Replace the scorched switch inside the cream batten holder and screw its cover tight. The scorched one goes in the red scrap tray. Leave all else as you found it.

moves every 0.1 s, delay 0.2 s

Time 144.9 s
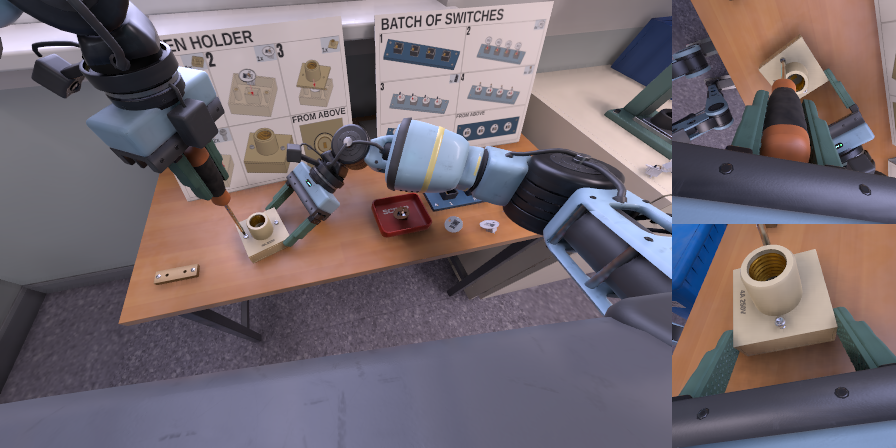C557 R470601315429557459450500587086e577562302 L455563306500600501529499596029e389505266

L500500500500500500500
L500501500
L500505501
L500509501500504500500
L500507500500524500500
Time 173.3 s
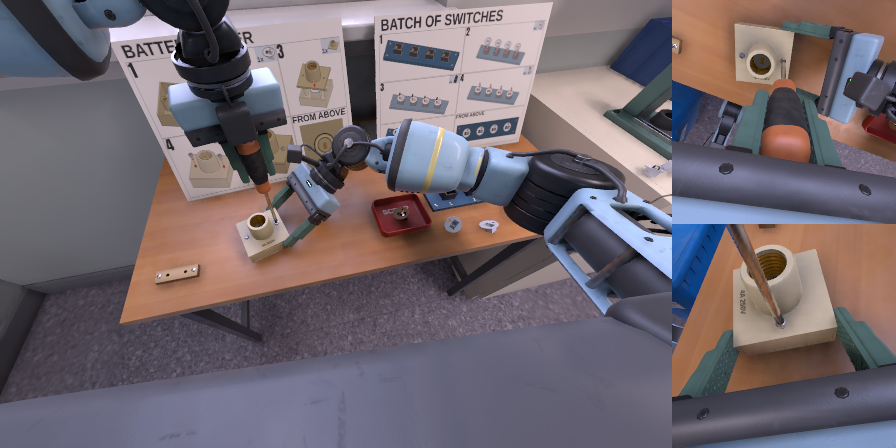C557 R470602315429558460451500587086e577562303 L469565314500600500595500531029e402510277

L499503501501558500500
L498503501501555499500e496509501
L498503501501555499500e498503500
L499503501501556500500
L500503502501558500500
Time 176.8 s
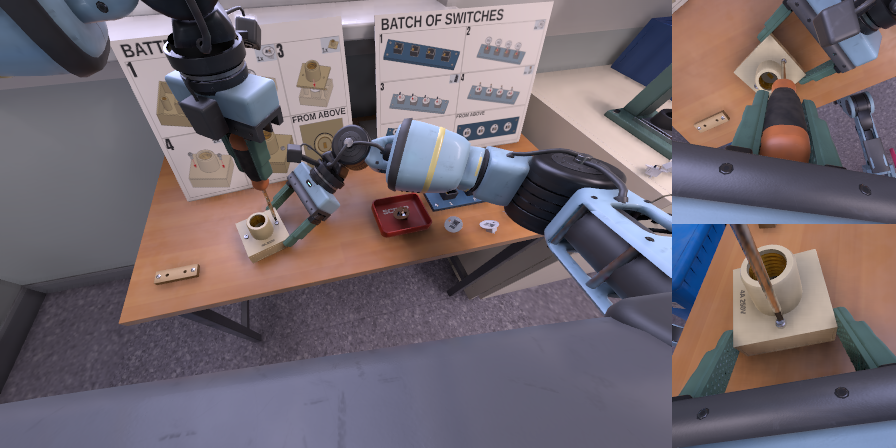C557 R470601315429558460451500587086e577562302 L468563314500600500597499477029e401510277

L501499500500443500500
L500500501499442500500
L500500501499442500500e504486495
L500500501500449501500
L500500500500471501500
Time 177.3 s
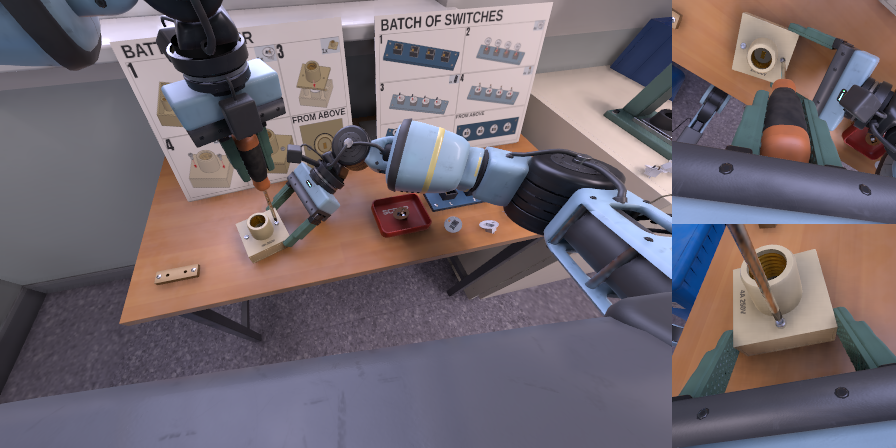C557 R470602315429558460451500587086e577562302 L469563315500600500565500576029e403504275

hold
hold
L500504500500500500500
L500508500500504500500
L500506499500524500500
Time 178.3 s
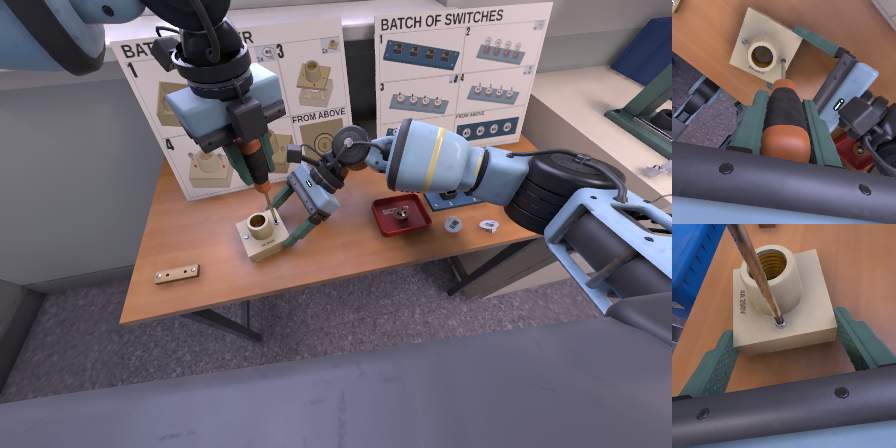C557 R470602315429558460451500587086e577562302 L469565314500600500585500553029e402507276

L499503500501559500500e498510503
L498503500501558499500
L498503501501558499500
L499503501501559500500
L499503501501559500500e498509502
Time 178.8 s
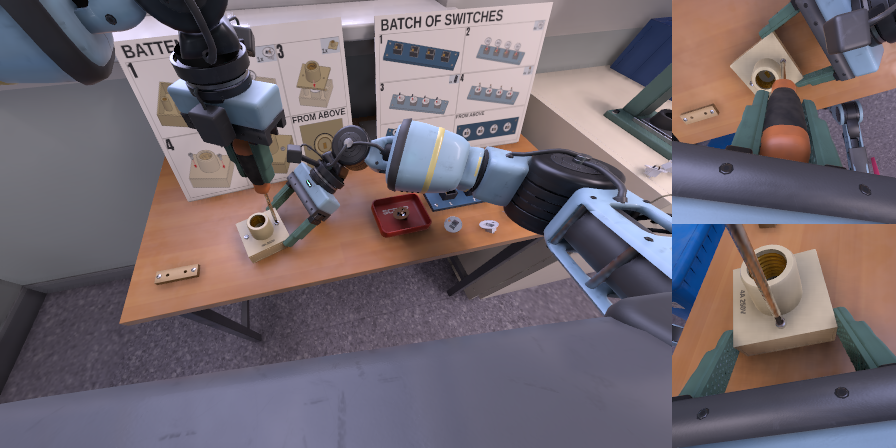C557 R470602315429558460451500587086e577562303 L468565314500600500591500459029e401512277

L499503502501559499500
L499502502501559499500
L499502502501558499500
L499502502501559499500e500507502
L500502502501559499500
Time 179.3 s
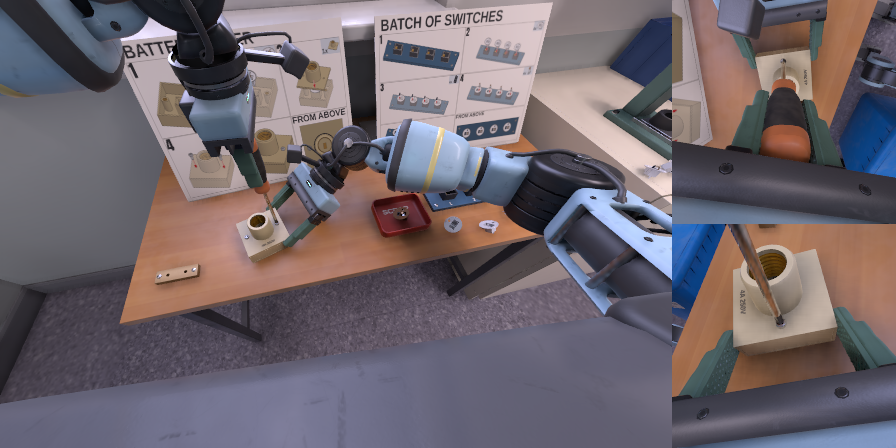C557 R470602315429558460451500587086e577563303 L468565314500600499506499400029e401518279

L500502502501558499500
L500502502501559499500
L501502502501559499500e501507502
L501502501501558499500
L501502501501558499500
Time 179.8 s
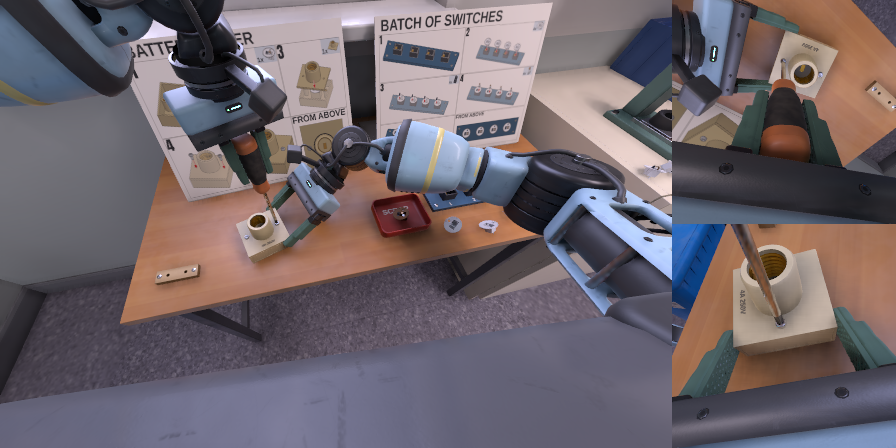C557 R470602315429558460451500587086e577563302 L468565315500600499414500449029e401522280

L501501501501555499500e500504501
L501497501501535500500
L501493501501509500500
L500494500501478500500
L499498499500454500500
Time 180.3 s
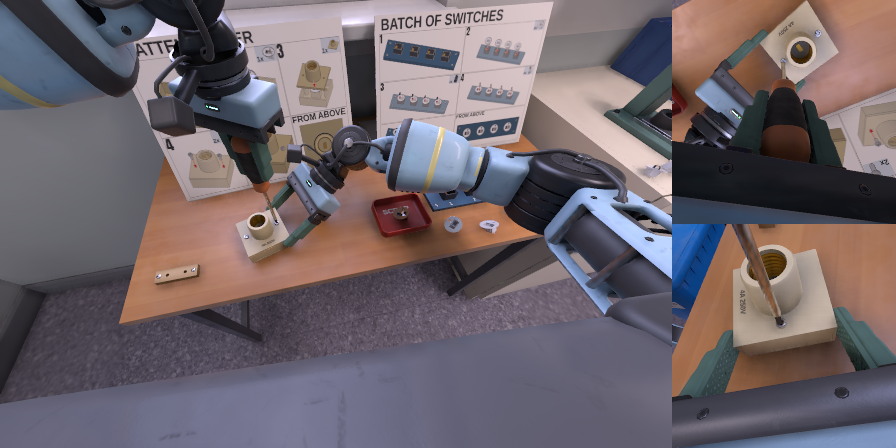C557 R470602315429558460451500587086e577562302 L468565315500600499408500539029e401524280

L499499499500444500500
L499499500499443500500
L499500499499442500500e499490497
L500500499500442500500
L500499499500442500500
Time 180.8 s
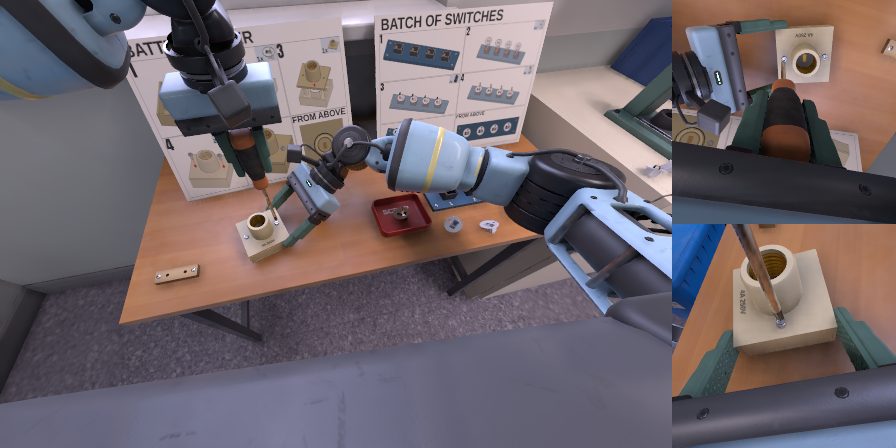C557 R470602315429558460451500587086e577562302 L468563315500600500411500455029e401520279

L500500499499442500500
L500500499500442500500e500490497
L500500499500443500500
L501500499500442500500
L501500499499442500500
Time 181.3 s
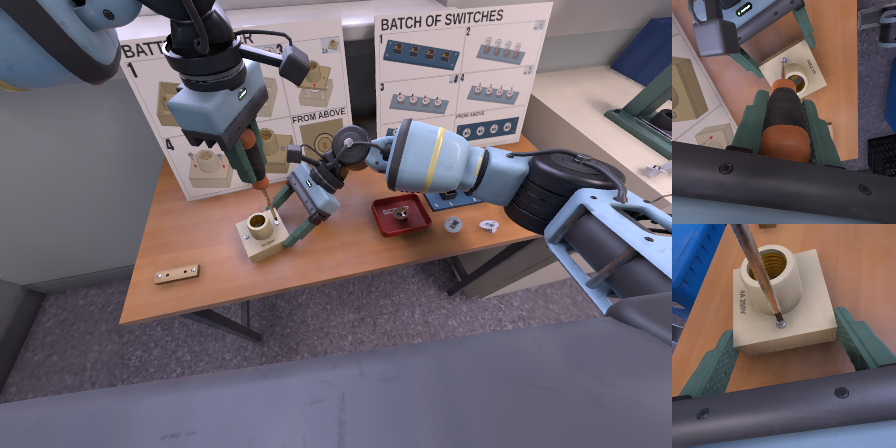C557 R470602315429558460451500587086e577562302 L468563314500600500488500401029e401516278

L501499500499442500500e502488497
L501499500499442501500
L501500500500442501500
L501501500500442500500
L501500500500442500500e503487496
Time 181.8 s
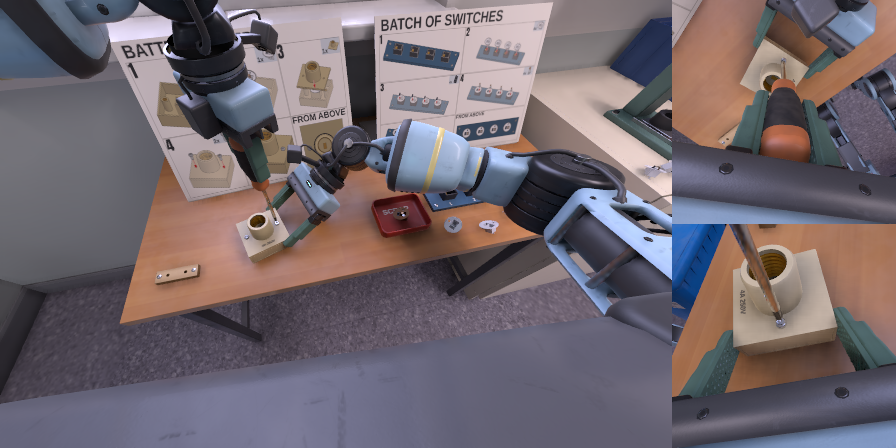C557 R470602315429558460451500587086e577563302 L468563314500600500583500444029e401512277

L501499501500443501500
L501499501499442501500
L500500501499442500500
L500500501500442500500e504487495
L500500500500446500500
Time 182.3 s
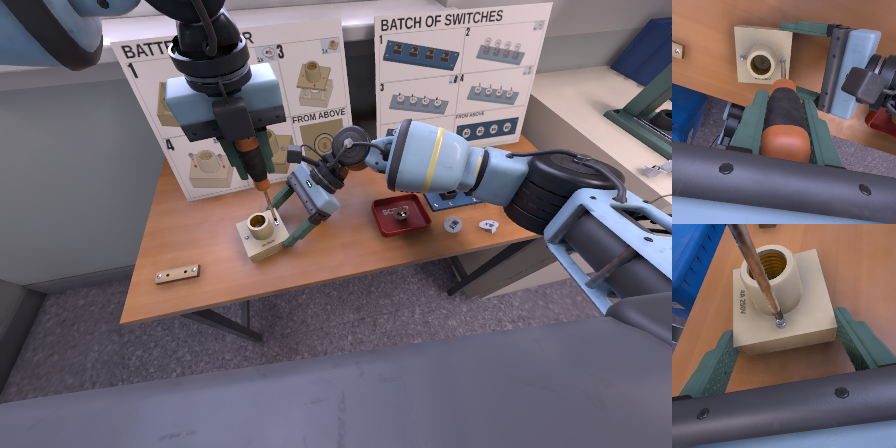C557 R470602315429558460451500587086e577563302 L469563315500600500588500547029e403506275

L500499500500466500500
hold
hold
hold
L501505500500500500500
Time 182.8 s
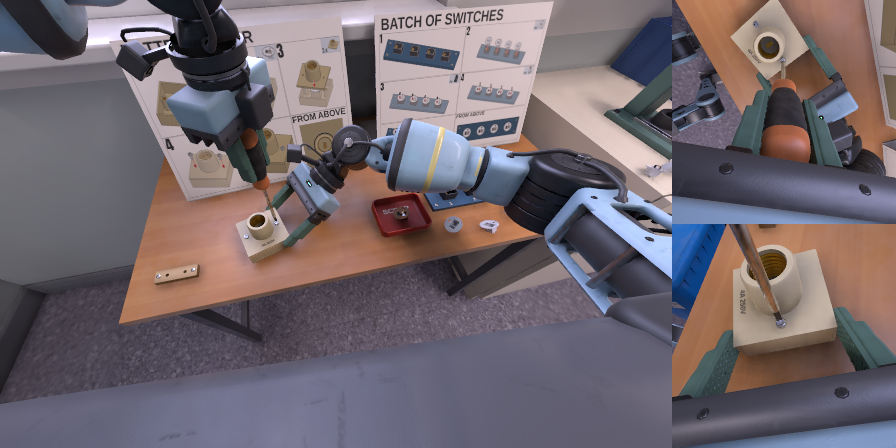C557 R470601315429558460451500587086e577562302 L469563315500600500534500594029e404501273

L501510499500504500500
L500508499500524500500
L500504499500546500500
L499504500500556500500e496512504
L499504500500558499500e496510503
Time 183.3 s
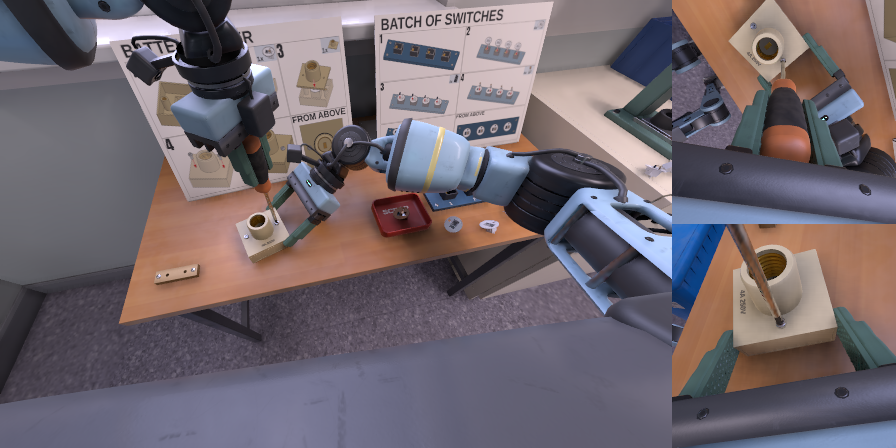C557 R470602315429558460451500587086e577562303 L469565315500600500555500583029e404504275

L498504500500558499500
L499504500501559499500
L499503500501559499500
L499503500501558499500
L499503501501558499500e496511502
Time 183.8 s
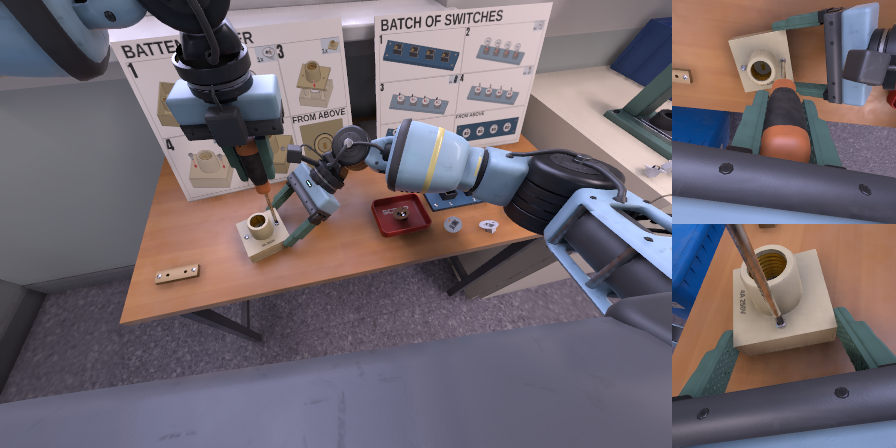C557 R470602315429558460451500587086e577562303 L469565314500600500599500490029e402510277

L499503501501559499500
L499503501501559499500
L499503502501558499500e498509502
L499503502501558499500
L499503502501559499500
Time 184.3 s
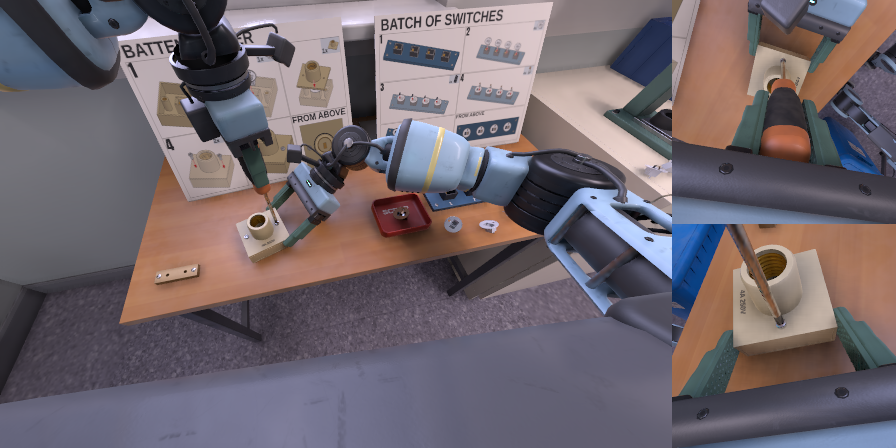C557 R470602315429558460451500587086e577562303 L468565314500600500537500407029e401515278

L500503502501559499500
L500503502501558499500e500507502
L500503502501559499500
L500503502501559499500
L500503502500558499500
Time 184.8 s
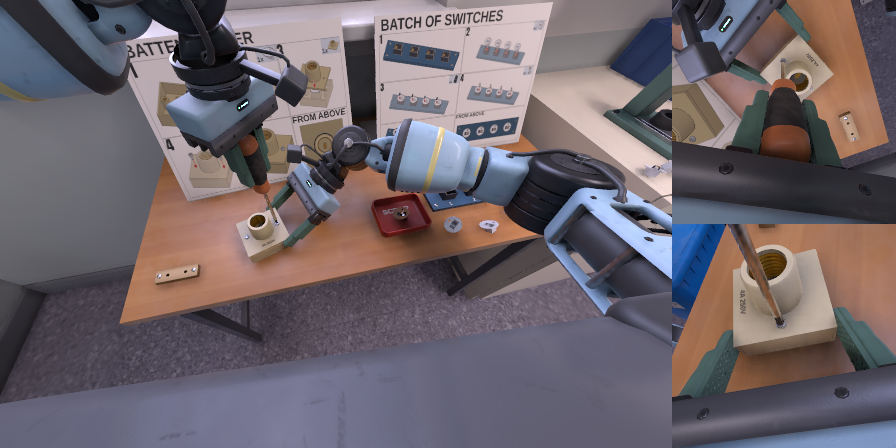C557 R470602315429558460451500587086e577563302 L468565315499600500435499424029e401520279

L501503502500558499500e500509502
L501503501501559499500
L501502500501555499500
L501498501500535499500
L500494501500509499500e500496500
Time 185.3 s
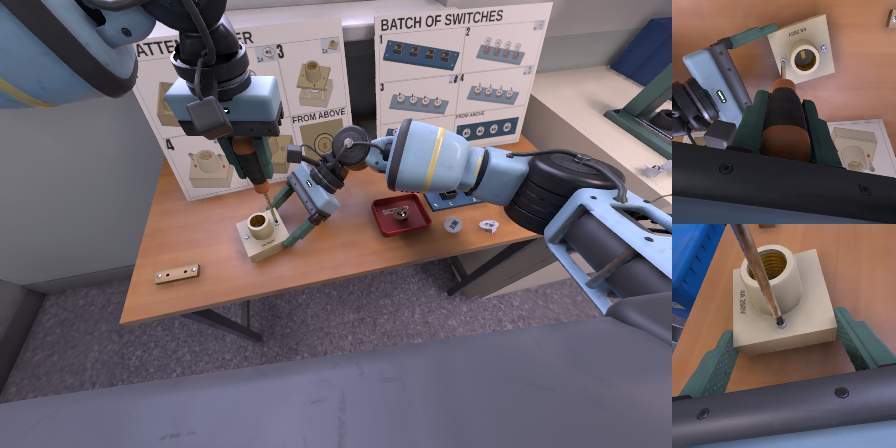C557 R470602315429558460451500587086e577562303 L468565315500600500401500511029e401523280

L500494500500478500500e500492498
L499497499500454500500e500491498
L499500499500444500500
L499499499500443500500
L500500499499443500500e500492498
